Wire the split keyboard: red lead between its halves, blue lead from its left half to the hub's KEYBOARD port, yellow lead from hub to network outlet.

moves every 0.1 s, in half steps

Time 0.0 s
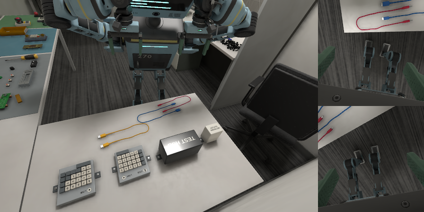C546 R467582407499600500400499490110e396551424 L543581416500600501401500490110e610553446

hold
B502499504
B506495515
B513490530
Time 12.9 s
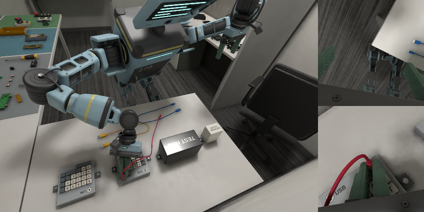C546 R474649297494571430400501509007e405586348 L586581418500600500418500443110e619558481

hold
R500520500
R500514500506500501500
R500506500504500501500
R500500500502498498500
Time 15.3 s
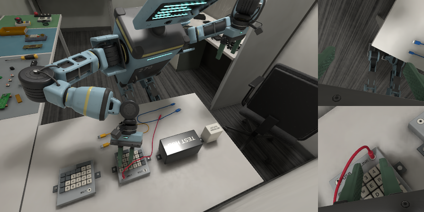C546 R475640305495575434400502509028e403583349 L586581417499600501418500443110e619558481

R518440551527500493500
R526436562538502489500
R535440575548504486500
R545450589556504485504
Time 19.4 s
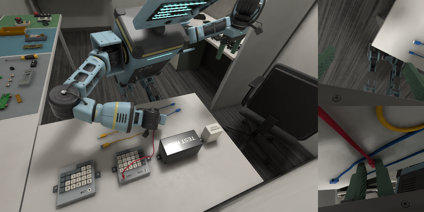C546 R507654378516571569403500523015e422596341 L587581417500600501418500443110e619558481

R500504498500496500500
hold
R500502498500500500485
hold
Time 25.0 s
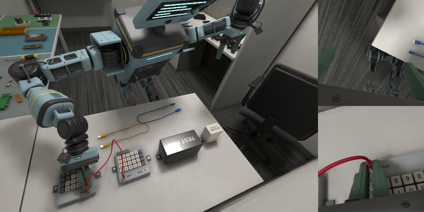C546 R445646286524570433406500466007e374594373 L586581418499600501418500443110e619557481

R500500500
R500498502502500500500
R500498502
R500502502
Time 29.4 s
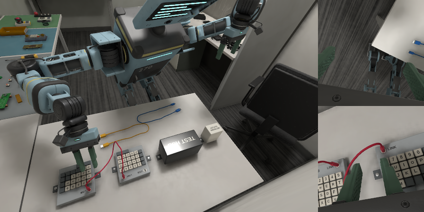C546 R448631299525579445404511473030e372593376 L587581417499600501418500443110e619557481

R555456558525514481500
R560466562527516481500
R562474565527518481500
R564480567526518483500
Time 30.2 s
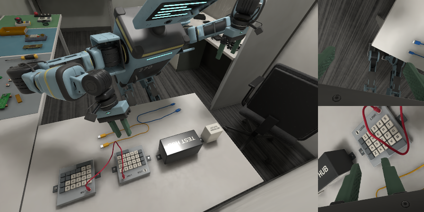C546 R475622327536588469409540508033e382590364 L586581417500600501418500443110e619557481

R568496569528520485500
R567502571530520488500
R568504569530518490503
R566506569530518490500e549486468
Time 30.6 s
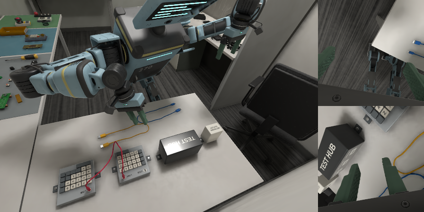C546 R490622342540590483415543529036e391587356 L587581417500600501418500443110e619557481

R565510571530518490500e552486468
R566510569529520492500e552486468
R566512569531520492503
R566514567531518494500
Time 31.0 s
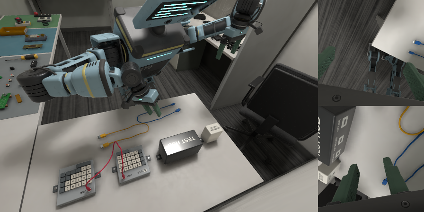C546 R504624357544590496423539551039e402584349 L587581417500600501418500443110e619557481

R566518567531518496500
R566522567531520496500
R564526567531520496500e568504477
R562530567533518498500
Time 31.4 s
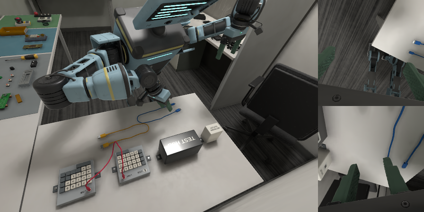C546 R518630371546588510433528569039e417585343 L587582417500600501418500443110e619558481

R560534564533518498503
R559540560532518500500
R553548555530516502500
R548554549528516502500
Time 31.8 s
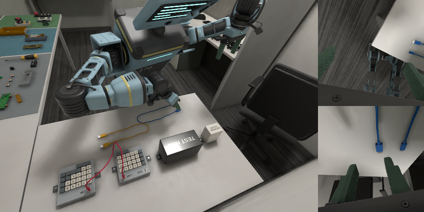C546 R531639383548584524442510581042e432590340 L587581417500600501418500443110e619558481

R537556539522514501500
R527550528516510500500e532530502
R518538516510506499500
R511526507
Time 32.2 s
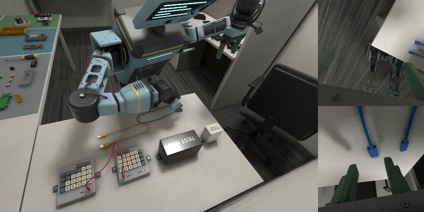C546 R536649389549582530448500586042e439597339 L586581417499600501418500443110e619557481

R503516504502500500500
hold
hold
hold
R500504502500498500487
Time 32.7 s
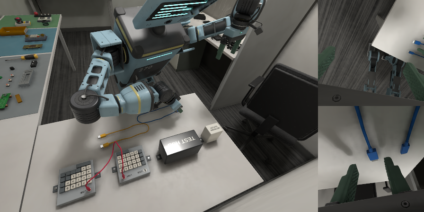C546 R536650389549582530448500585042e440599340 L587581417499600501418500443110e619557481

R501510506500496500500
R501518508500496500500
R503522508500496500500
R503520506
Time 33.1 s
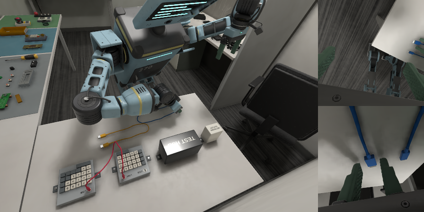C546 R537654391548582532445500584029e441601340 L586581417500600501418500443110e619557481

R501516504
R500510502
R500506500
hold
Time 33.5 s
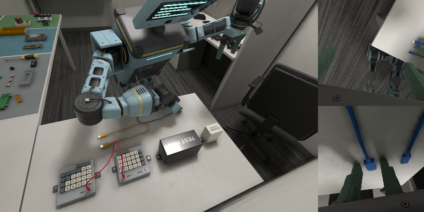C546 R537655391549581532445500584029e441602340 L586581417500600501418500443110e619557481

R500504500500500502471
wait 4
R502504498
hold
hold
R502498498
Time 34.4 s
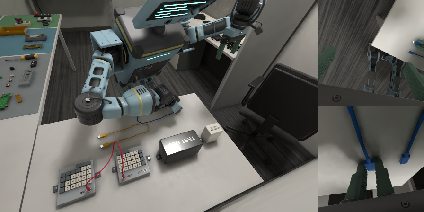C546 R537655391548582532445500584014e442602340 L586581417500600501418500443110e619557481

R502492498
R501478496500504502500
R497468492499510504500
R494464483499522508500
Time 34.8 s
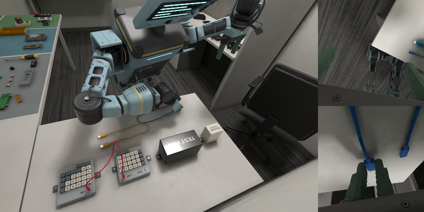C546 R537651390548583530448499586014e442600340 L587581417499600501418500443110e619557481

R491466475498534512500e498462498
R488472466498546516500e500460498
R487478458498554518500e500466498
R486482456498558516500e502472500
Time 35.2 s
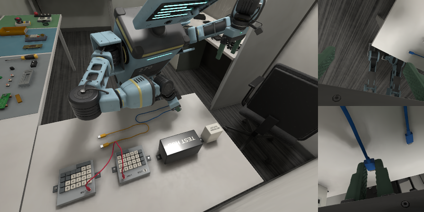C546 R534645383546588514478496597014e441592339 L587581417499600501418500443110e619558481

R486484454496560514500e506476501
R486486452495560509500e504476501
R484490452495562507500
R484492452496562503500
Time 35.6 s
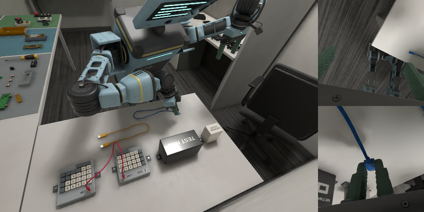C546 R531642373540591492523499597014e442587339 L587581417500600501418500443110e619557481

R484494452494562501500
R484496452492562499500
R484498452490560497500e514492502
R484502452491560493500e512496502
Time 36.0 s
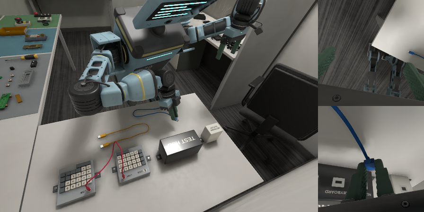C546 R527641363532590470563504577014e444586340 L587581417499600501418500443110e619557481

R486504452489558489500e512500502
R486510452489554489500
R488514454489550489500
R493514461491538491500
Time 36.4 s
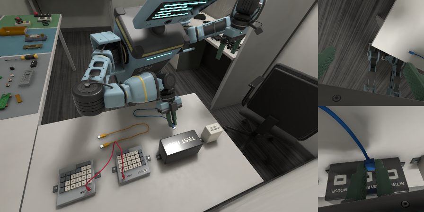C546 R524643352523585452589502546014e446588340 L586581417500600501418500443110e619557481

R498512467493526493500
R501510476497514496500
R502508484498506498500
hold
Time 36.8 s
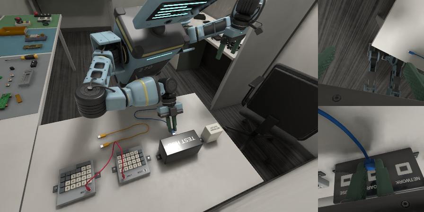C546 R524645347519582446594500534014e446590340 L586581417500600501418500443110e619557481

hold
hold
hold
R502498496
R503498490
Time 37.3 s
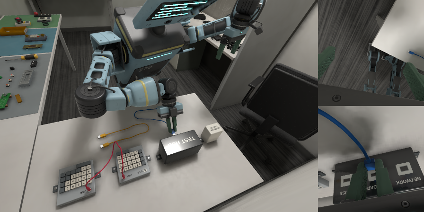C546 R524645347519582446594500534014e446590340 L586581417499600501418500443110e619557481

R506498485500502500500
R506498483
R506498485
R504500484
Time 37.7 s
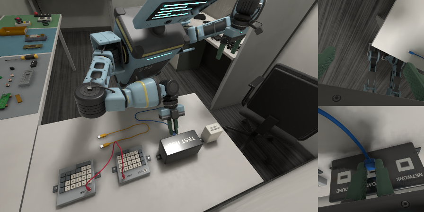C546 R526645343519582446594500533014e446590339 L587581417499600501418500443110e619557481

R504500486
R504498488498500498500
R503498492
R503498492
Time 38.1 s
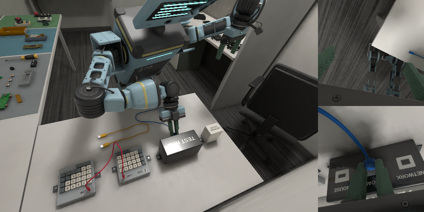C546 R526645341519582446594500533014e446590339 L586581417500600501418500443110e619557481

hold
hold
hold
R503498490496500499500
R506498485e502492500
